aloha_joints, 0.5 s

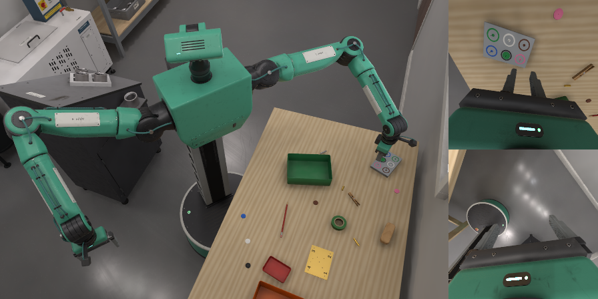R joints 20 118 -47 118 105 -57 7, 338 -590 249, 0 0 -100, 0 -100 0, 110. L joints 45 86 -68 91 86 -68 30, 452 638 102, -1 0 -100, 42 -91 0, 30. Torso joints 763. Base. Camera 995 -298 1433, -56 21 -80, 45 89 -9
[0.787, 1.495, -1.183, 1.581, 1.509, -1.184, 0.520, 0.27, 0.344, 2.067, -0.825, 2.056, 1.837, -0.994, 0.119, 1.00, 0.763, 0.000, 0.000, 0.000]

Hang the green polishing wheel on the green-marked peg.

[0.714, 1.494, -1.217, 1.445, 1.567, -1.068, 0.466, 0.27, 0.344, 2.067, -0.825, 2.056, 1.837, -0.995, 0.120, 1.00, 0.763, 0.000, 0.000, 0.000]
